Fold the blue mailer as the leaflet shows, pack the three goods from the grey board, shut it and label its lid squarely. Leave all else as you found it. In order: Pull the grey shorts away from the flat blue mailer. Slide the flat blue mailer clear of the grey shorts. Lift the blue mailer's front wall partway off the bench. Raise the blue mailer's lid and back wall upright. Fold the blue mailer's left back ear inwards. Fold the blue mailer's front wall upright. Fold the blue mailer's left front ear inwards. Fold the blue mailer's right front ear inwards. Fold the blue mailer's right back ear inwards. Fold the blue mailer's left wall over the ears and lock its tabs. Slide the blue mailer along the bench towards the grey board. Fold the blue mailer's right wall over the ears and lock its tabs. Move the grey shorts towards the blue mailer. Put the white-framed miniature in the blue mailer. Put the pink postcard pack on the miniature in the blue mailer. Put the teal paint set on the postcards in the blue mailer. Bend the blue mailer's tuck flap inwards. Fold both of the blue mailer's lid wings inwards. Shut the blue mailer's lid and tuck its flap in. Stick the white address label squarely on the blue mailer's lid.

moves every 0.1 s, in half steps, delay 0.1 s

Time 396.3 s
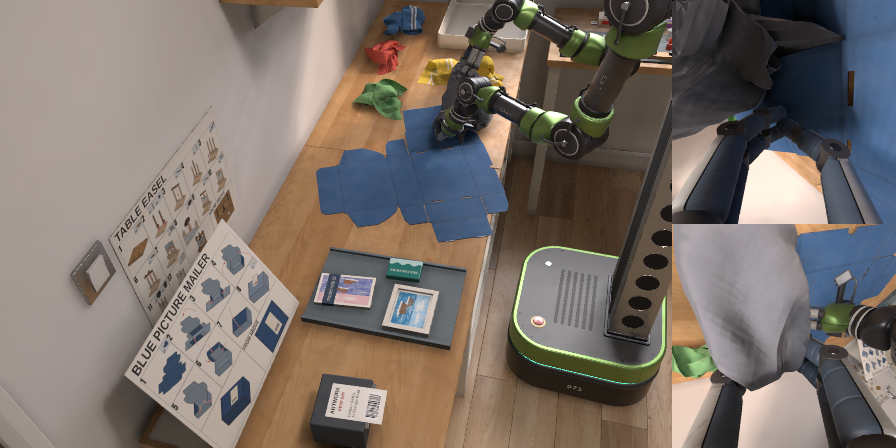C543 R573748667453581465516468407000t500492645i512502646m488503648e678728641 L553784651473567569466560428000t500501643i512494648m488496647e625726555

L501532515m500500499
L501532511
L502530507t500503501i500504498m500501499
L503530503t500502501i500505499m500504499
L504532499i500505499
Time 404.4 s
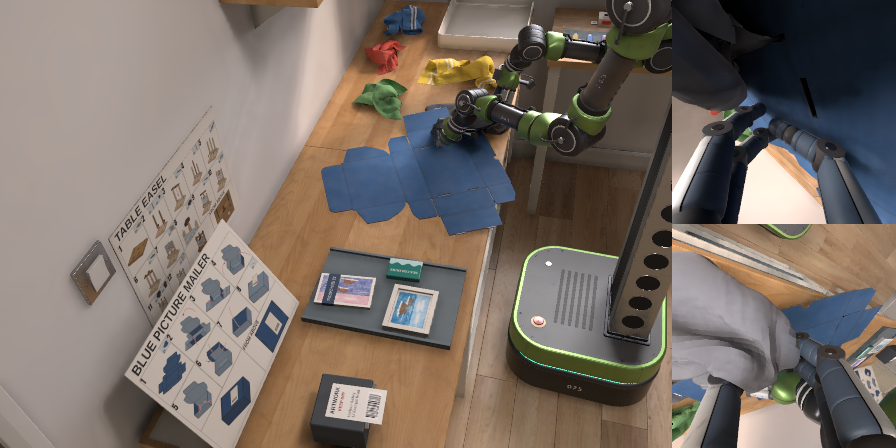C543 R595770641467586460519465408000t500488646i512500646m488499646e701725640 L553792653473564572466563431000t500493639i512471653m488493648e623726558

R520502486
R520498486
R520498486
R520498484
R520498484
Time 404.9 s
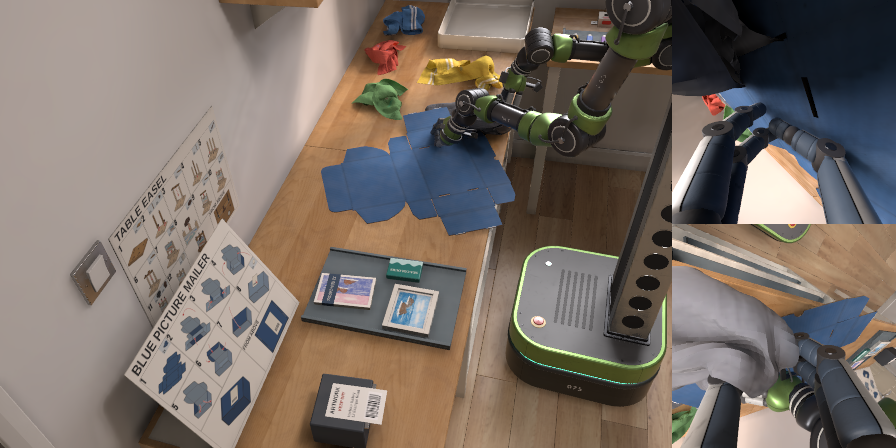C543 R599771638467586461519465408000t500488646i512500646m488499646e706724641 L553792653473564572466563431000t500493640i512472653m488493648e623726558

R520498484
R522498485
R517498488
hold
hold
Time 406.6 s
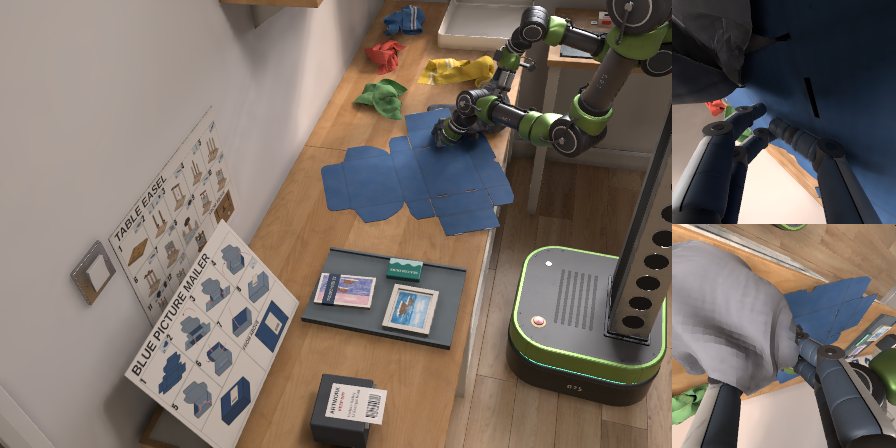C543 R594759652462584461517464408000t500488646i512500646m488499646e700725636 L554792653473564572465563431000t500493640i512472653m488493648e623726557

R468448556502502509500 L502538492
R461452548502502509500 L502538490
R458454543502502509500 L500540490
R457454541502502509500
R457454539504502509500 L500542490
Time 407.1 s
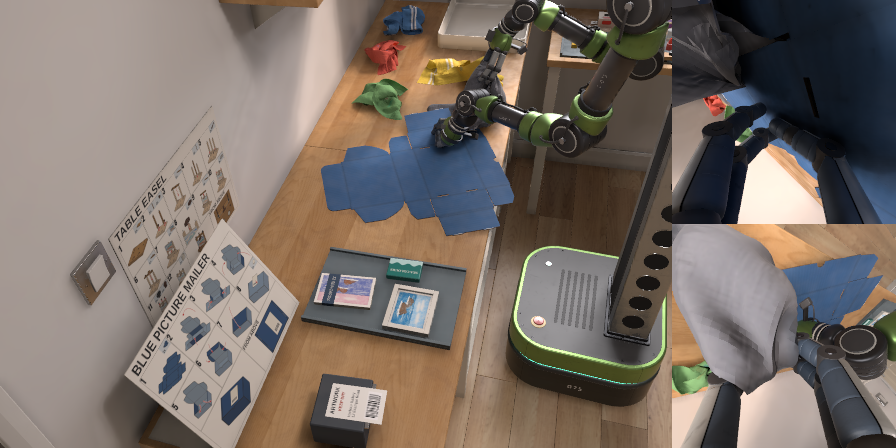C543 R588748662457581461518466408000t500488646i512500646m488499646e690727637 L553792653473564572465564431000t500493640i512472653m488493648e623726557

R463458534502502509500
R470462528502502507500
R483466520 L500542490
R493468513501500504500
R501470506
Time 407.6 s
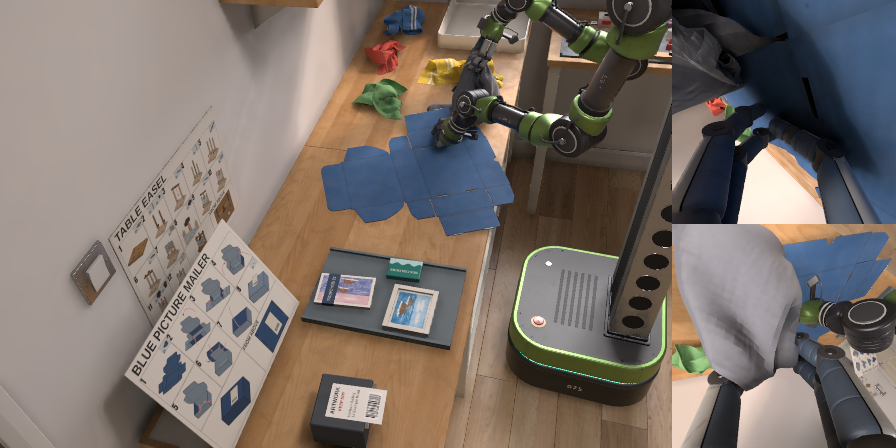C543 R582741667453580463519468407000t500488646i512500646m488499646e682728639 L553792653474564573465564431000t500493639i512471653m488493648e623726557

R503468505
R505468503
R505464505
R507464506 L501542488
R507460506503502505500
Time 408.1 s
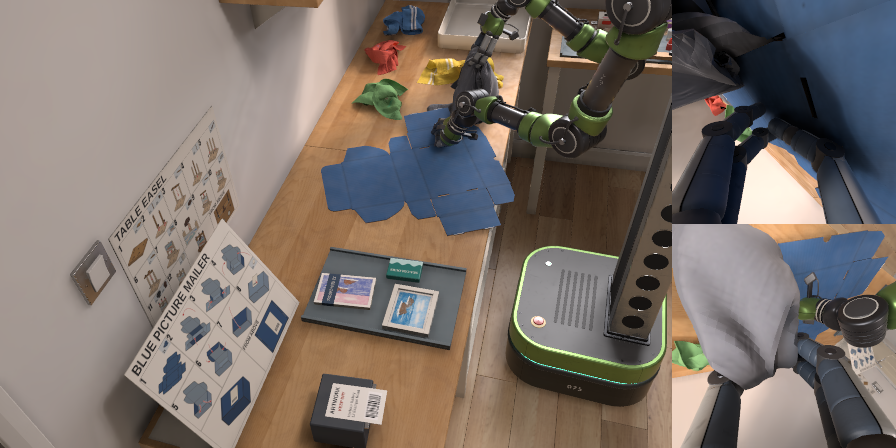C543 R582738667453579462519467408000t500488646i512500646m488499646e681728640 L553792653474563573465564432000t500492639i512471653m488492648e623726557

R509458506
R509456506
hold
R507464506
hold
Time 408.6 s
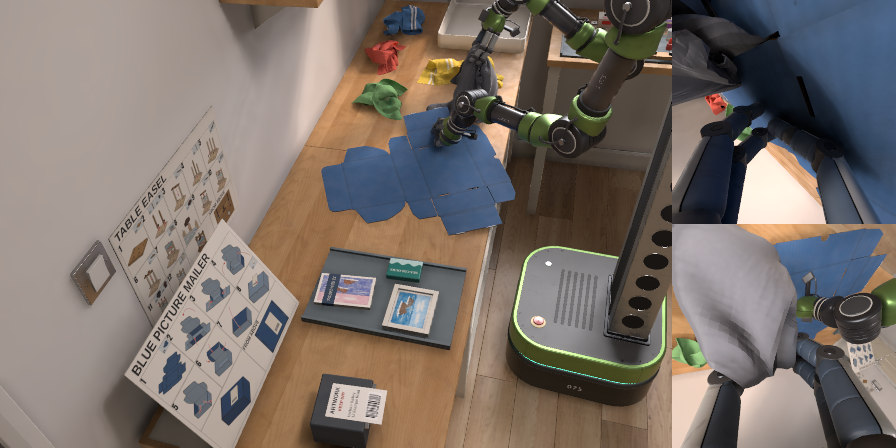C543 R582736668452579462519467407000t500487647i512500646m488499646e680728640 L553791653474563573466565432000t500492639i512470653m488492648e624726557

hold
hold
hold
hold
R509470506
R513468505
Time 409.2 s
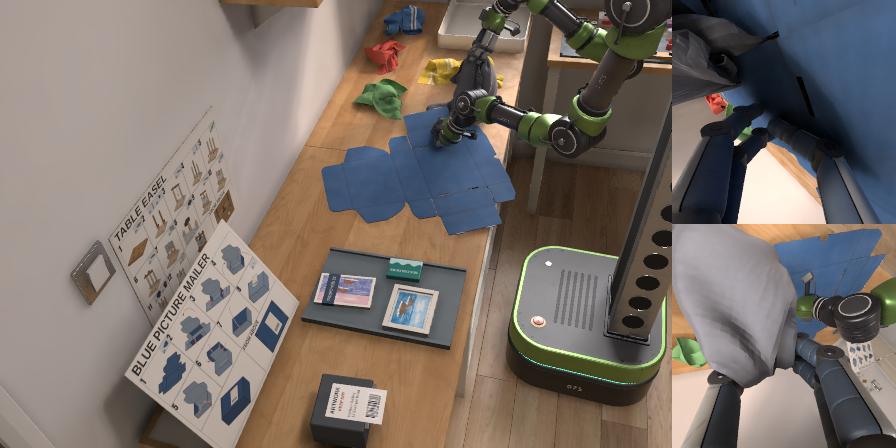C543 R583736668452579462519467407000t500486647i512500646m488499646e680728640 L553791653474563573466565432000t500492639i512469653m488492648e624726557

R517468506
R519466507
R520466509
R520466509
R520466509
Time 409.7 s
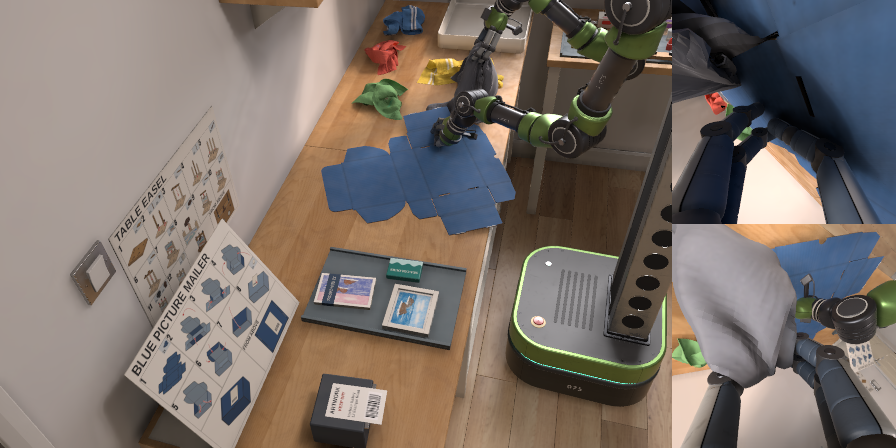C543 R584735668452579462519467408000t500486647i512500646m488499647e681728640 L553791653474563573466565432000t500492639i512469653m488491648e624726557

R520466509
R520466509
R518466509
R517466506t500529484
R515466506
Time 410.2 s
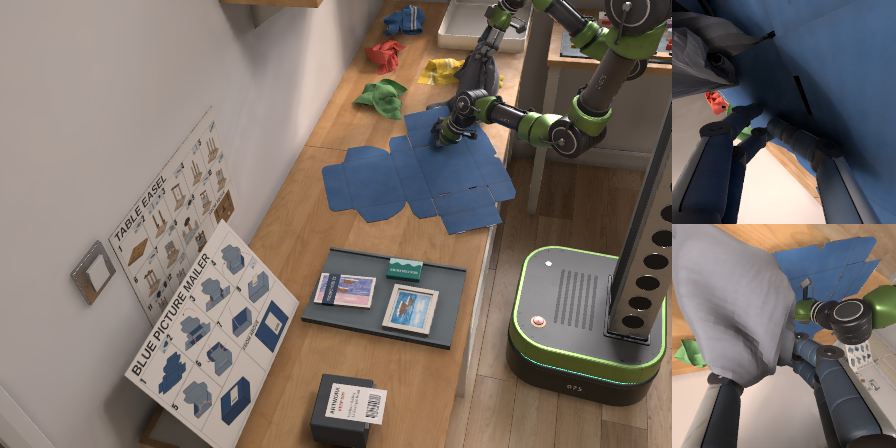C543 R587734668452579462519467408000t500485648i512500646m488499647e682728639 L553791653474563574465565432000t500491639i512468653m488490648e624726557

hold
hold
hold
R509470506
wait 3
R499490504503500503500 L505542489484494500500
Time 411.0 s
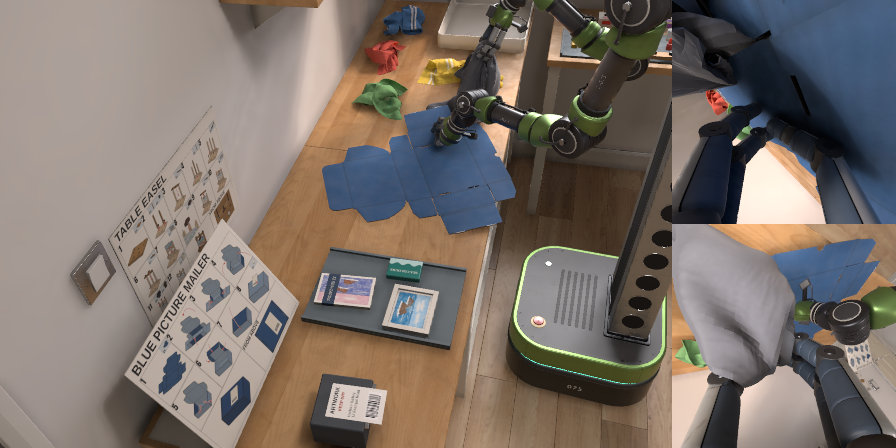C543 R588734668452579462519467408000t500485648i512500646m488499647e683728638 L553791653474562574465565433000t500491639i512467653m488490649e624726557

R491512504504500501500 L506538491
R483530502 L505534495
R481540502502502499500 L505528497485494501500
R491546504503502495500 L505522497
R504554507502500490500 L505520497
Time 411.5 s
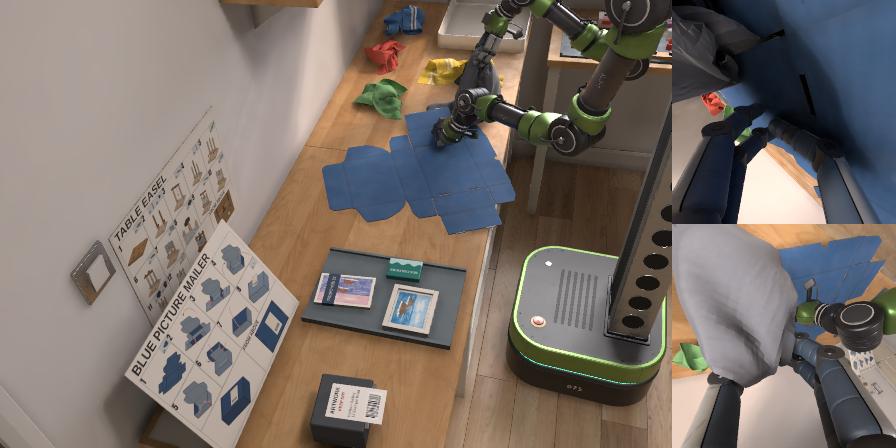C543 R585740668453580462519467407000t500486647i512500646m488500647e683728639 L554792654473564571467563430000t500493640i512470653m488492648e623726558

R527558515502500484500
R547560520499498479500 L503522497
R560562525500498475500
R563562528500498475500
R560568525500500475500
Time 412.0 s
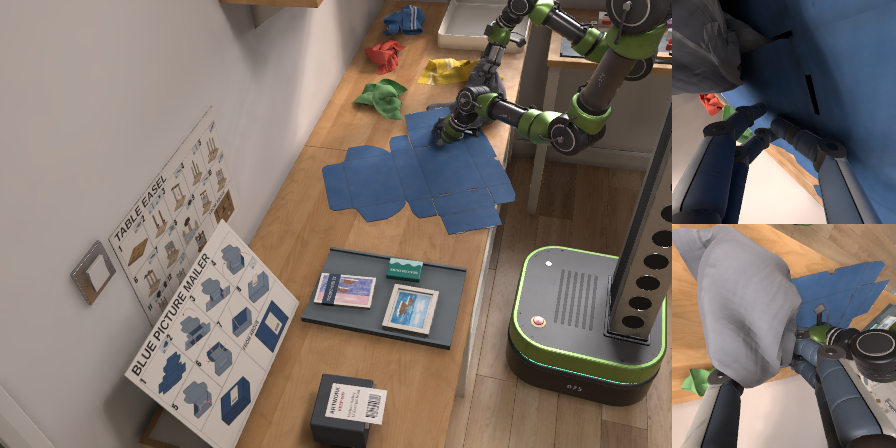C543 R592752672463585462516465407000t500487646i512500646m488500646e685728637 L554791654472565570467562429000t500495640i512472653m488495648e623725558

R554574524502500476500
R548578522502500476500
R542578521504500476500
R537576517503500478500
R528570513503500480500 L503520497
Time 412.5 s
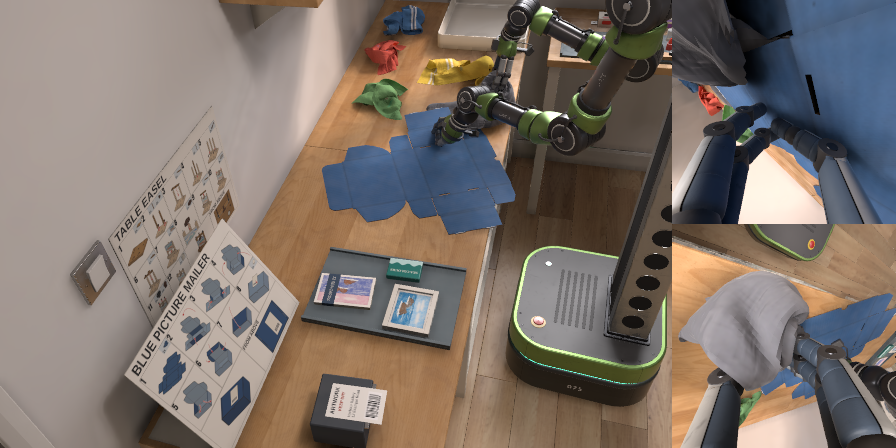C543 R602765676476590462511464407000t500487646i512500646m488500646e688727635 L554791654472565570467562429000t500495640i512472653m488495648e623725558

R505554505 L502516499
R482538498502500492500 L503510503
R475520494 L504502507
L506494510
L507488512i500525492
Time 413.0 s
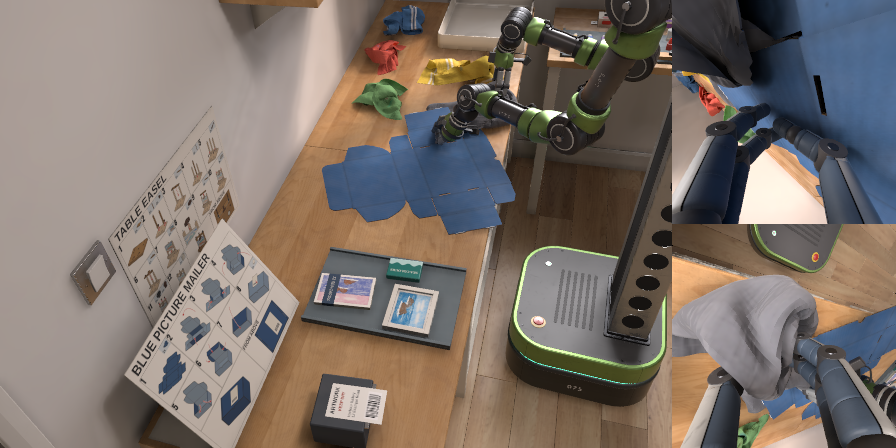C543 R603776677485592463508464407000t500487646i512500646m488500646e686728636 L554790655472566570467562429000t500497642i512478652m488496647e623725559

L507480512
L506468508
Rt500522490i500488494m500487493 L503458503t500507503i500509497m500500499
Rt500516494i500493497m500491496 L502462500t500507503
Rt500515494m500492496 Lt500506503m500500499
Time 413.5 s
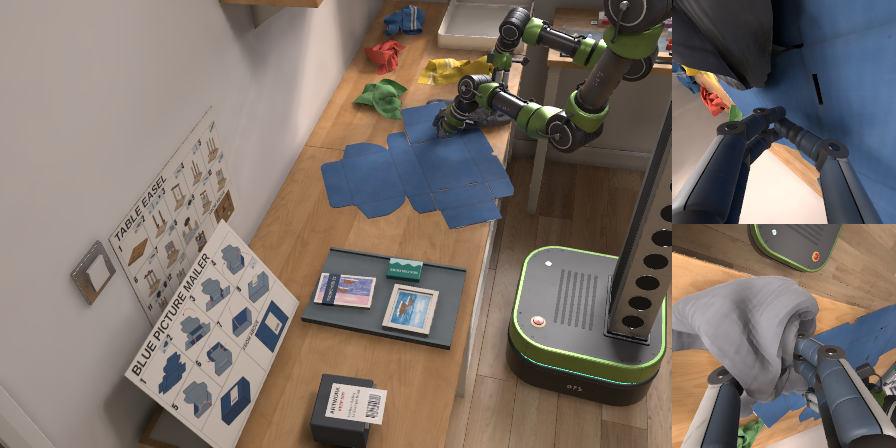C543 R602776677485592464508464407000t500487646i512501646m488500646e686728636 L555785658472567568468560427000t500499642i512493648m488496647e623725560

Lt500504502i500504498m500501499
Lt500505502
L500498498m500500499
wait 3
R504498499
hold
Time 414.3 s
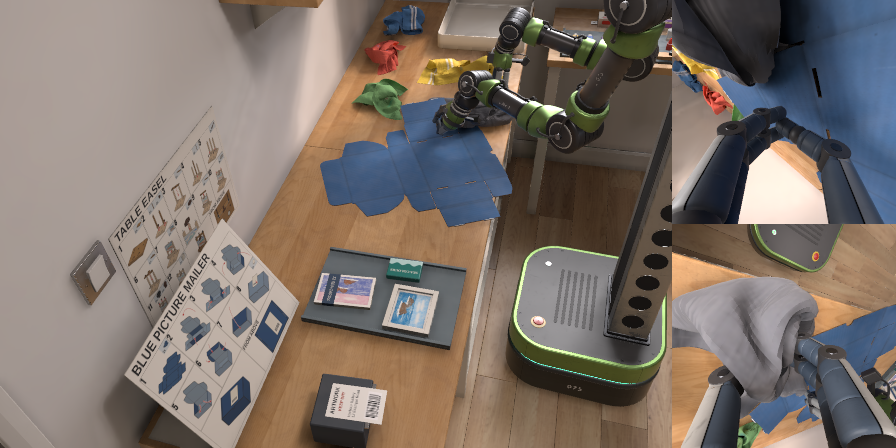C543 R602776677485592464507464407000t500487647i512501646m488501646e686728636 L555783657472568568467560427000t500500642i512494648m488496647e623725560

L500500498t500505502
hold
Li500504498
L500498498t500504501
hold
L495476495t500509503i500499500m500494501
L486440488500498500500t500529507i500478504m500474505
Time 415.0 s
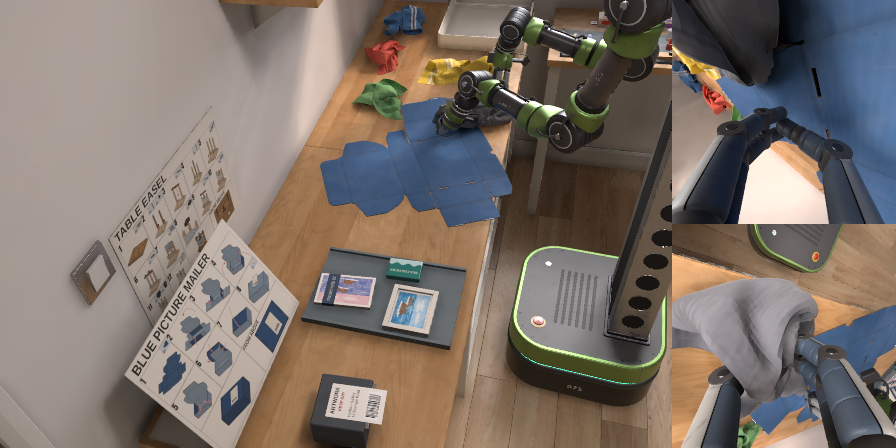C543 R603776677485592464507464407000t500487647i512501646m488501646e686728636 L555783657472568568467560427000t500501641i512495647m488497646e623725560

L478420490495492495500t500548506i500461503m500451503
L475428500484484488500t500546501i500458500m500451499
L475448510476478482500t500534497m500467496
L475462517472472481500i500479496m500485496
L475468519470470478500t500507498
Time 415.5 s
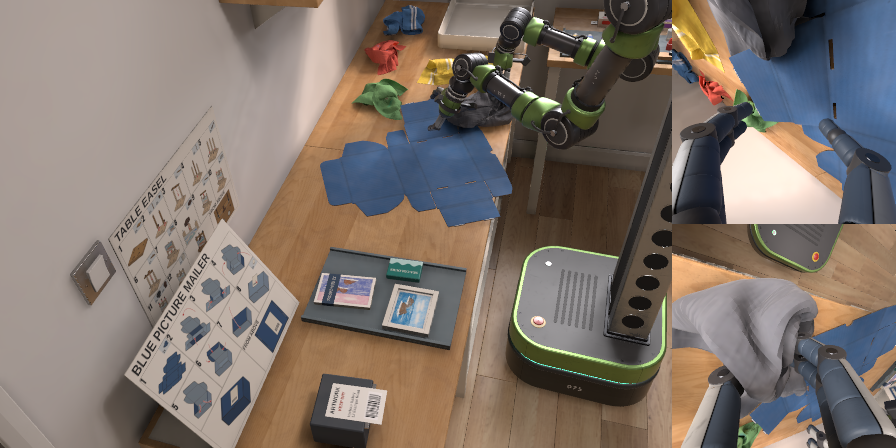C543 R603776677485592464507464407000t500487647i512501646m488501646e686728636 L551771657471573562476557421087t500553647i512453649m488446649e620723565

L475468519468470478500i500493498m500499499
L478472513474474481500
L488480507
hold
Lt500499501m500501500
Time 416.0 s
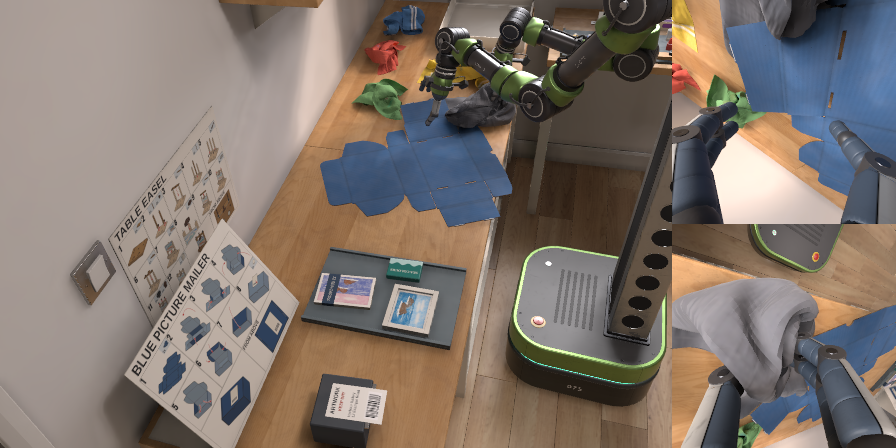C543 R603776677485592464507464407000t500487647i512501646m488501646e686728636 L546766660472587541498542409101t500560645i512442647m488441647e610714581

Lt500499500
Lt500499500
hold
R499500496 L499500496 B500499500
R498498491 L498498491 B500497500
R497498487 L498498485 B501495499
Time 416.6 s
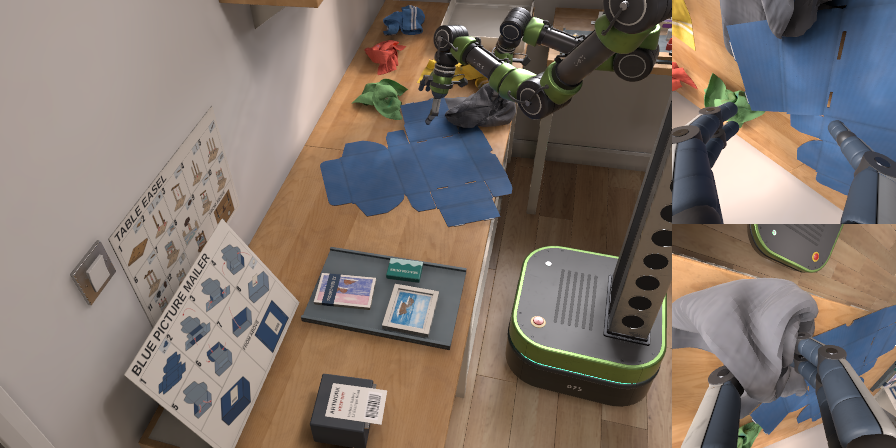C543 R603776677485592464507464407000t500487647i512501646m488501646e686728636 L546766660472587540499541409100t500559645i512442647m488442647e609714581

R498498483 L497498481 B501494499
R495500478 L496500476 B501492498
R492500473 L493500471 B501490498
R491498469500498500500 L492498465500498500500 B501488498
R490498465 L491500463 B501487498
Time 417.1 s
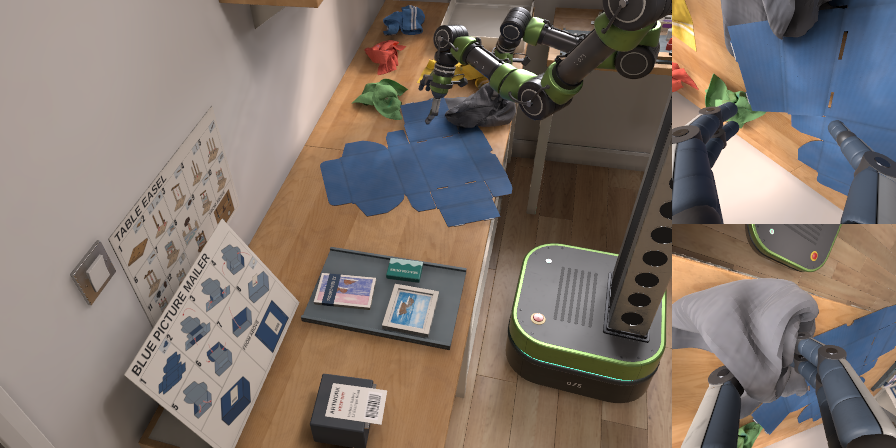C543 R603776677484592464507464407000t500487647i512501646m488501646e688728640 L546766660472587540499542409100t500559645i512442647m488442647e610715583

R489498462 L490498458 B501486498
R488500458 L488500456 B502485498
R486500455 L487498452 B502484497
R485500453500498500500 L485498451500498500500 B502484497
R485498453 L488498450 B502484497
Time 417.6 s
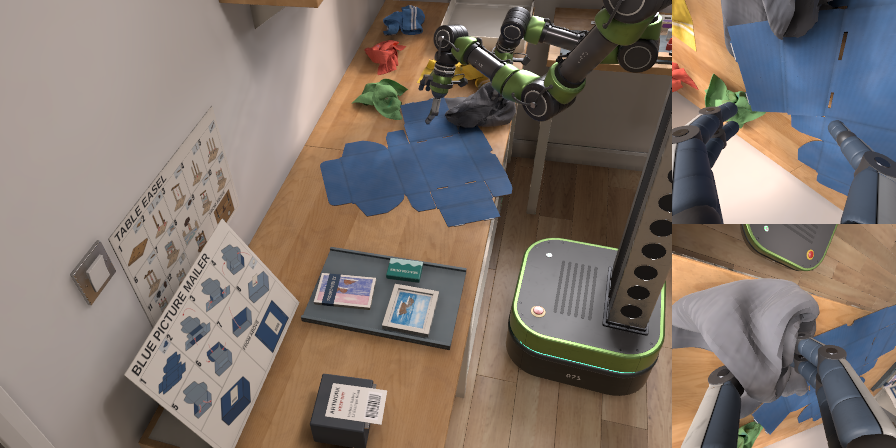C543 R603776678484592464507465407000t500487647i512501646m488501646e692728648 L546766660472587540499541409100t500559645i512442647m488442647e613718585

R485498451 L486498449 B502483497
R485498451 L486500447500498500500 B501483497
R487498452500498500500 L486500449 B501483498
R487498453 L488498450 B502484498
R486498455 L489498452500498502500 B502485497
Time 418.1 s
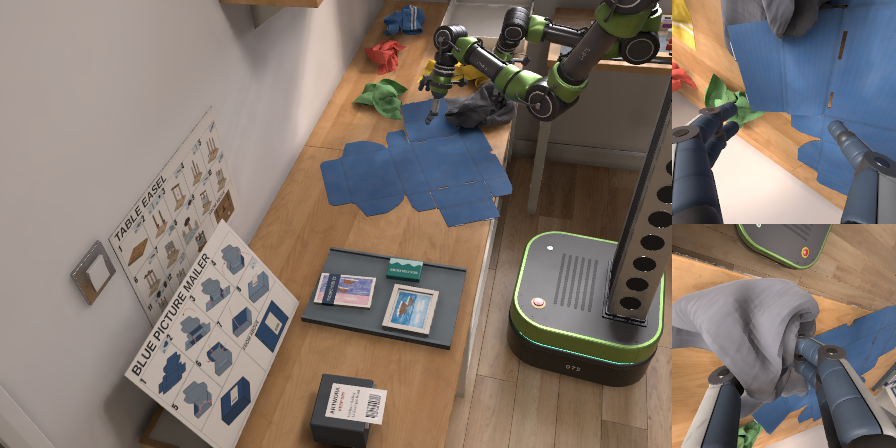C543 R603776677484592464507465407000t500487647i512501646m488501646e696728658 L546766660472587540499541409100t500559645i512442647m488442647e617721588

R486500457 L488500456 B502486497
R487500460500498500500 L490500458 B501487498
R490498465 L491500461500498500500 B501488498
R491498469 L492498467 B501490498
R494498474 L493498469 B501491498
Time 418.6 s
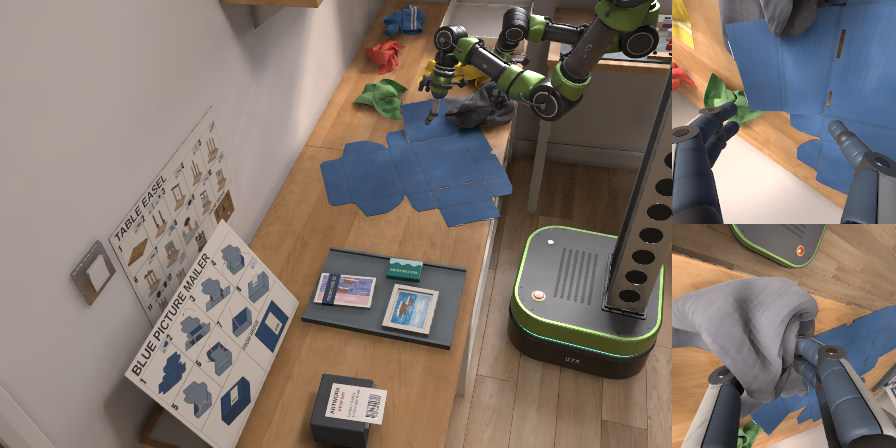C543 R602776677485592464507465407000t500487647i512501646m488501646e697728666 L546766660472587540499541409100t500559645i512442647m488442647e620722591

R494500476 L494498476 B501493499
R496500483 L495498480 B501495499
R497498487 L497498487 B500497500
hold
hold
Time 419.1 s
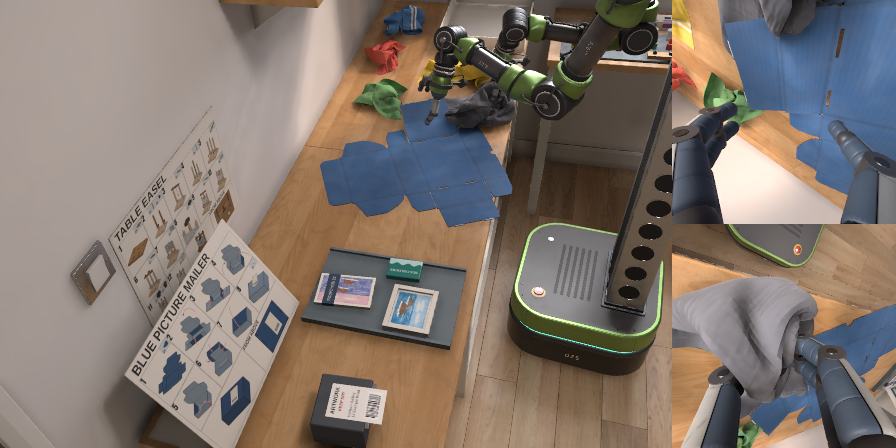C543 R602776676485592464507465407000t500487647i512501646m488501646e698728670 L545766659472587540499541409100t500559645i512442647m488442647e621723592

hold
hold
hold
R501502504 L502506517492496498500t500504500i500496500m500496500
R500504508500498500500 L503512536484494496500t500511500i500489500m500489500
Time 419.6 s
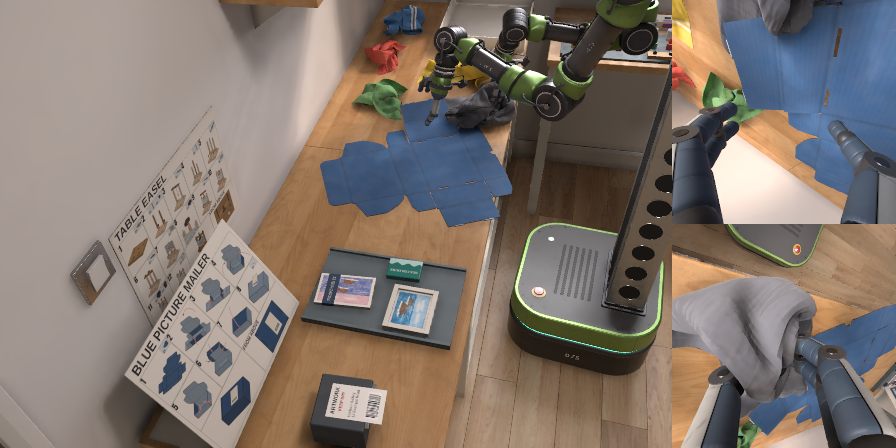C543 R602776676485592464507465407000t500487647i512501646m488501646e698728670 L545766658472587540499541409100t500559645i512442647m488442647e622723592

R501506513 L504516550478490497500
R501506515500496500500 L505518557476490496500
R500506516 L505518557474490496500
R501506515500496500500 L505518557475490494500
R501506515 L505518557475490494500
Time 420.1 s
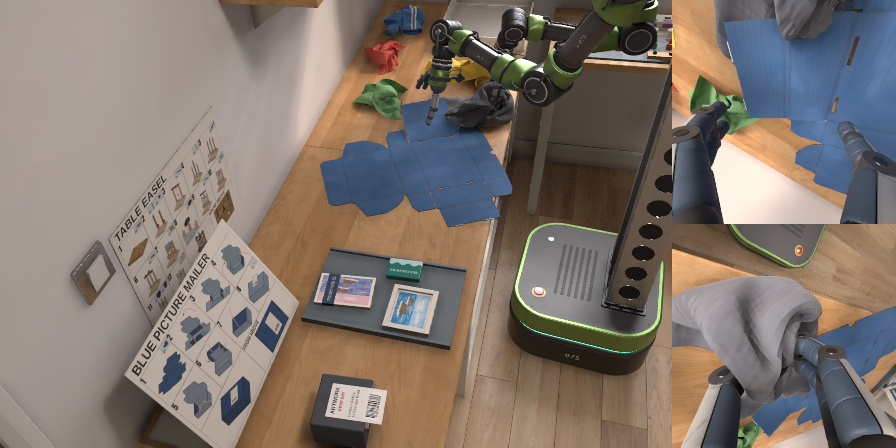C543 R602777678485592464509465407000t500487647i512501646m488501646e697728670 L546769667472592526506529404122t500570645i512431646m488431647e616718603

R499506514500496502500 L505520555477490494500
R499506514 L503534540480492497500
R499506514500496500500 L502550523486494497500
L502560507490498498500
R501502504 L502560500494498499500
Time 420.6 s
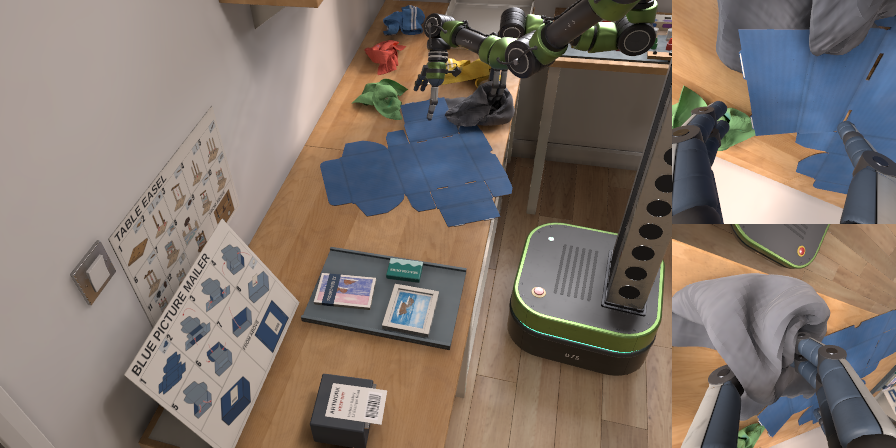C543 R602779682486592463511464407000t500488647i512501646m488501646e696728669 L546776677474596509512513402122t500570645i512431646m488431647e608706619

L502554499
L502546499
L502530499
hold
hold
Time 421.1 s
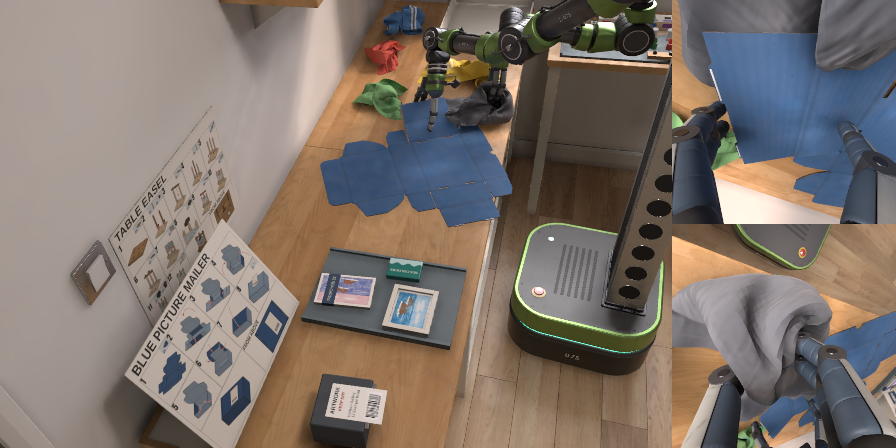C543 R602779682486592463512464407000t500488647i512502646m488501646e696728669 L546787677474596506513510401122t500570645i512431646m488431647e605700625

hold
hold
R503500497 L503498495t500491500i500509500m500508500
R505500497 L504500491t500487500i500512500m500512500
R505502495 L505502489t500487500i500512500m500511500
R505504497 L505504489502502500500t500487500i500512500m500511500
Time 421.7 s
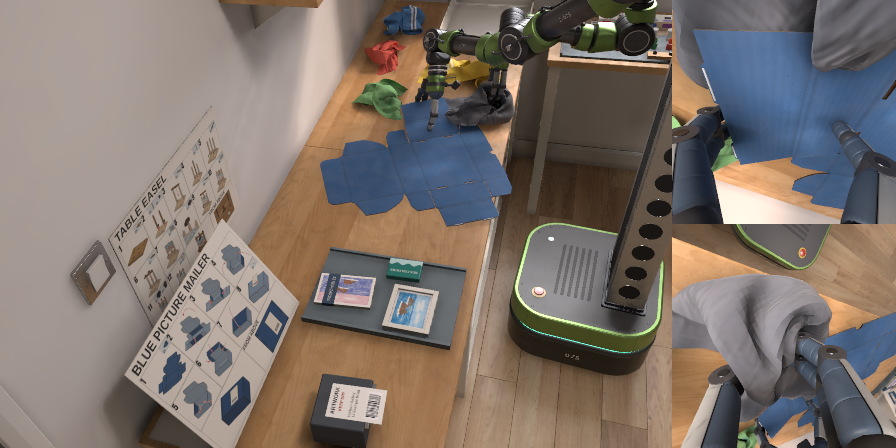C543 R602779682486592463512464407000t500488647i512502646m488501646e696728669 L547787677474596506513510401104t500561645i512440647m488440647e605700625

R504506501 L504504491506502501500t500494501i500501500m500500499
R503508505 L505506489514504501500t500488501i500508501m500509501
R504508507 L506508485526506504500t500478500i500516501m500517501
R508506508 L507508481538510505500t500471499i500523500m500523501
R512506509 L510506478545510503500t500474498m500521500
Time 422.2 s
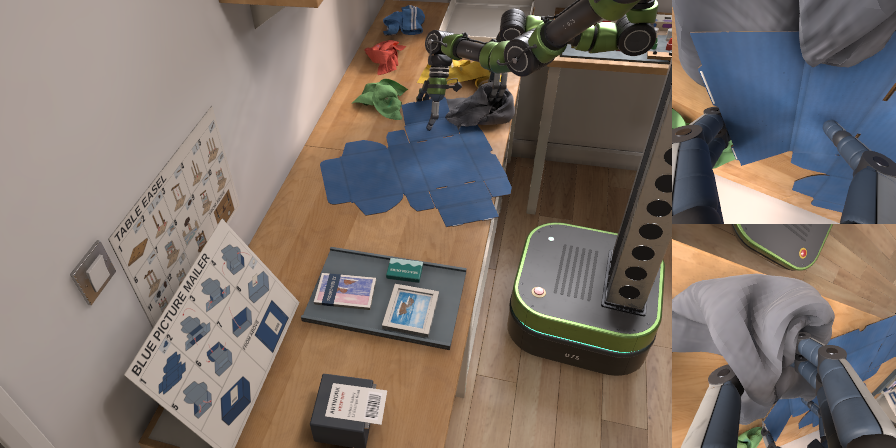C543 R603781683486592463512464407000t500488647i512502647m488501646e697728669 L547787676473595514511517402083t500549645i512450647m488448647e608706619

R516506512502502500500 L511506472546510499500t500479497i500520498m500521498
R517506513 L509502471546510499500i500518498m500517498
R519506513t500516493i500491496m500490496 L507498471545510503500t500495500
R520504511500500500500t500518491i500489494m500488494 L507496473544510507500t500500501i500509500m500507500
R521504507t500520490i500487493m500486493 L509496473541510508500t500504502i500504500m500502500
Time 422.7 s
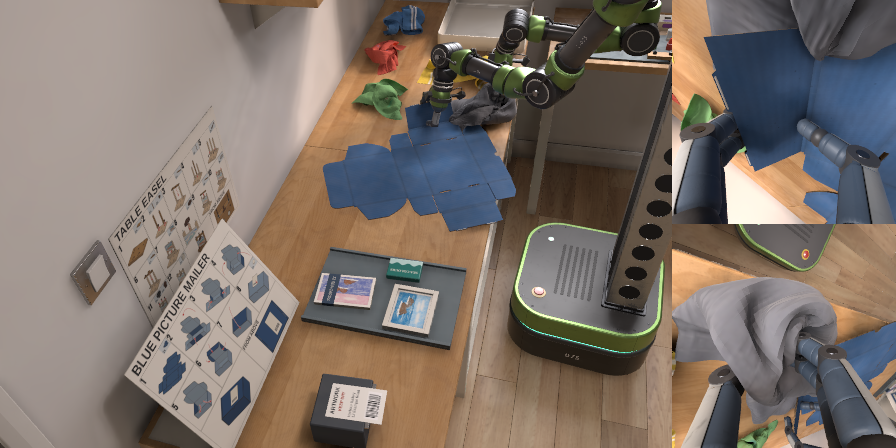C543 R605782685486592463511465407000t500488647i512502647m488501647e699728668 L548786672475588541505543410037t500523642i512468645m488469646e617719600

R519502505t500522489i500485492m500485492 L506498475537508507500t500505502i500502501m500499501
R518502502t500524487i500484491m500483491 L506498477532506506500t500505502m500498501
Rt500526486i500482490m500481490 L504500484524504504500t500506501i500501500
Lt500507502m500499500
L501502494
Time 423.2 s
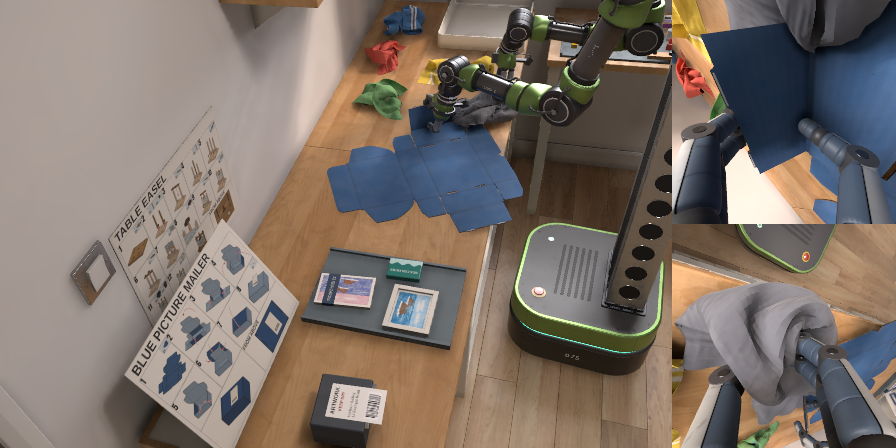C543 R608782686485592463512464407000t500488646i512502646m488501646e702727667 L549785669474574563498564423040t500525644i512467647m488468647e625725588

R504500501 Li500502500m500499500
Li500501500
Lt500507501
R501500496 L501502496496500499500t500508501i500500501m500498500
R495498486500498498500 L502500499486496497500t500517503i500491501m500489501
R487496476 L504494501474492496500t500529503i500478501m500476501
